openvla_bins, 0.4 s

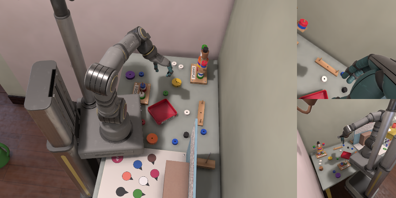R 63 -122 1229, 3 54 84, 93 30 -23, 38, tips 12 14 105, 17 65 106, 3 65 105. Base. Camera 1961, -1 -56 -83

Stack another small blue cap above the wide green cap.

187 169 99 127 149 165 123 128 128 128 128 128 128 128 128 128 128 128 128
